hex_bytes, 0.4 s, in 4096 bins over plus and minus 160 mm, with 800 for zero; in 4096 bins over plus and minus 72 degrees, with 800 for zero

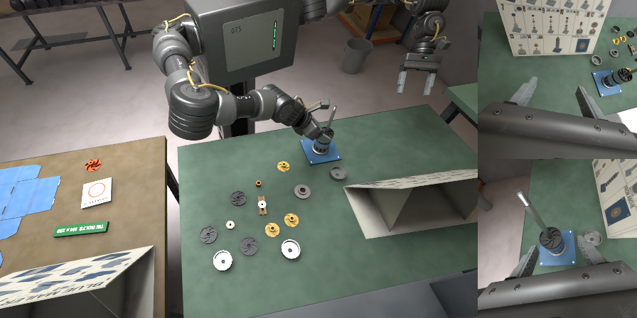R 257 639 569, 67 71 21, 31 0 -95, 76. L 587 575 685, -14 71 -69, -98 0 19, 76. Base. Camera 790, -4 81 58, 100 5 0

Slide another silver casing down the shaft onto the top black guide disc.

5F5A936676C78019364F98008008008008008004EA800800800
